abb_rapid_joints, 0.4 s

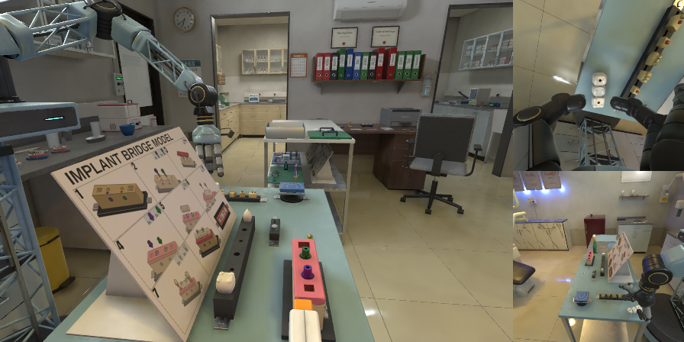R joints -87 66 -56 108 64 47 62, 519 416 925, 8 -13 -99, 44 -89 15, 38, tips 0 -32 157, 30 124 157, 0 29 160, -30 125 157. Torso joints 651. Camera 917 -480 1224, -23 93 -29, 97 23 -1
MoveAbsJ [-86.6,66.1,-55.8,107.9,63.9,46.9,61.6], vmax, fine, tool0;
g_MoveTo 38.4;
Set_thumb [0.0,-32.4,157.4];
Set_index [30.3,124.4,156.8];
Set_middle [0.0,29.3,159.9];
Set_ring [-30.3,124.8,156.8];
Set_torso [651.4];

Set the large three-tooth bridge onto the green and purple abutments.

MoveAbsJ [-86.2,67.2,-54.6,107.3,64.1,46.4,61.9], vmax, fine, tool0;
g_MoveTo 38.1;
Set_thumb [0.0,-32.3,157.4];
Set_index [30.3,124.1,156.9];
Set_middle [0.0,29.4,159.8];
Set_ring [-30.3,124.7,157.2];
